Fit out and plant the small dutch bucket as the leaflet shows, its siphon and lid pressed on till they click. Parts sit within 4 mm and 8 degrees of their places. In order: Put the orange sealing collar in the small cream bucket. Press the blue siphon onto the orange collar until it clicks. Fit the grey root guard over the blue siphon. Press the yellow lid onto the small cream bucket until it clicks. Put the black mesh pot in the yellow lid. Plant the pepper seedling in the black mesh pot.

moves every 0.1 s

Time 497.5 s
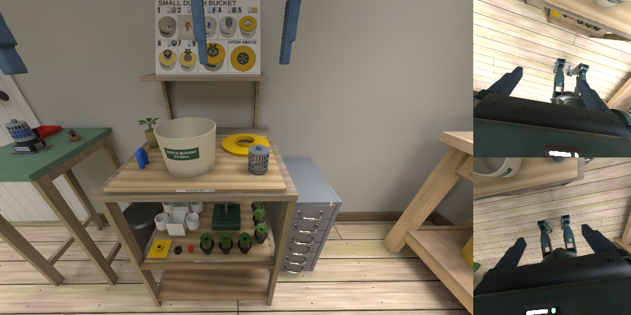C530 R505503323500600500600500507110e550476270 L422505304500600500600500507110e400482240

hold
R500498500 L500498500
R500493500e500493500 L500494500e500494500
R500487500e500486500 L500487500e499486500
R500482500e500481500 L500482500e500481500
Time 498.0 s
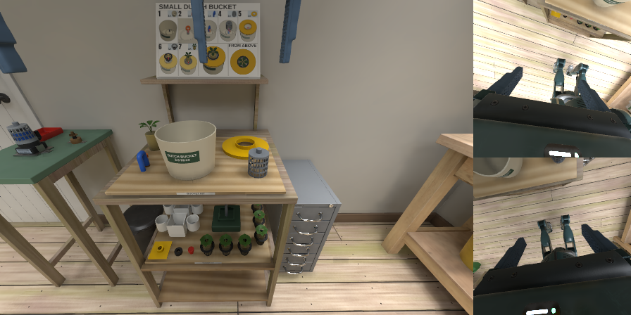C530 R505503323500600500600500507110e550477270 L422504304500600500600500507110e400483240

R500478500e499480501 L500477500e501479501
R500474500e498480501 L500474500e502478501
R500477500e499480501 L500477500e501478500
R500478500e499480500 L500478500e501479500
R500481500e500480500 L500481500e500480500
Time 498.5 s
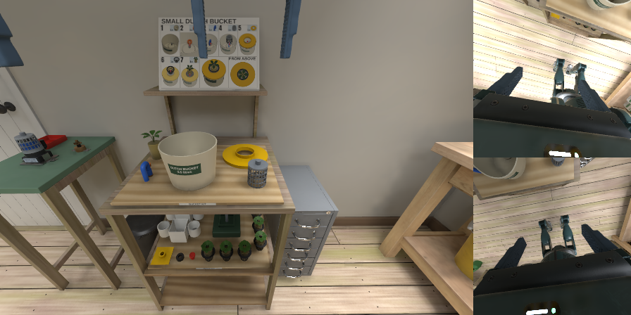C530 R505501323500600500600500507110e549477271 L422503304500600500600500507110e401483240

R500481500e501480500 L500481500e499480500
R500481500e501480500 L500481500e499480500
R500480500e500480500 L500480500e500480500
R500480500e500480500 L500481500e500480500
R500480500e500480500 L500480500e500480500
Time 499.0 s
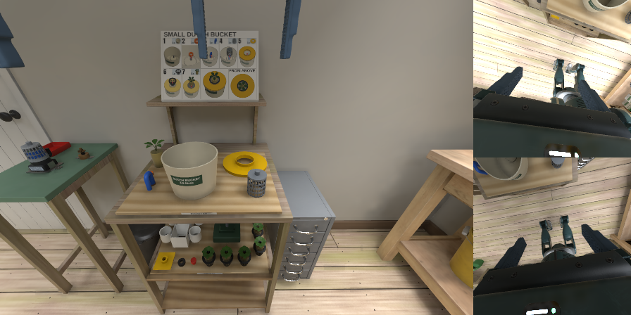C530 R505501323500600500600500507110e550477271 L422503304500600500600500507110e400483240

R500480500e500480500 L500480500e500480500
R500481500e500480500 L500480500e500480500
R500481500e500479500 L500481500e500480500
R500482500e501479499 L500483500e499481499
R500487500e503480498 L500487500e497483499
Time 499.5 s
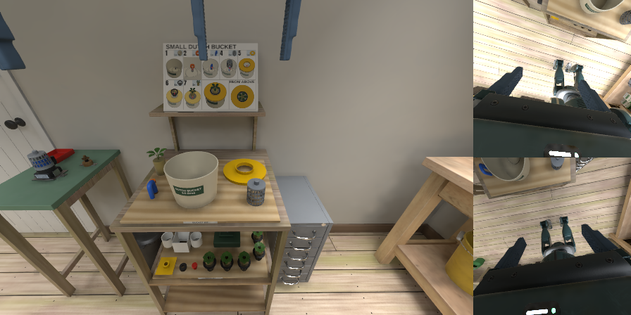C530 R505502323500600500600500507110e550477270 L422504304500600500600500507110e400483240

R500493500e502487499 L500493500e497490499
hold
hold
hold
hold
hold
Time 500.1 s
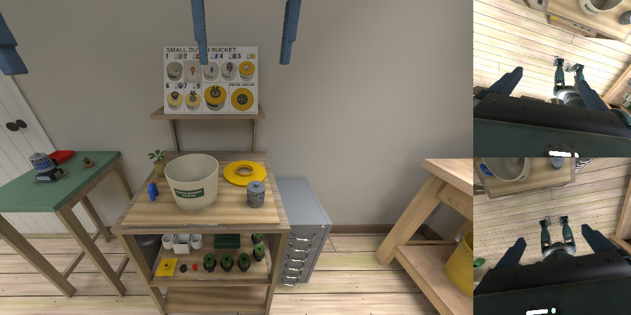C530 R505503323500600500600500507110e550476270 L422505304500600500600500507110e399482240

B503502502
B511507506
B522513512
B533520518
B542526523
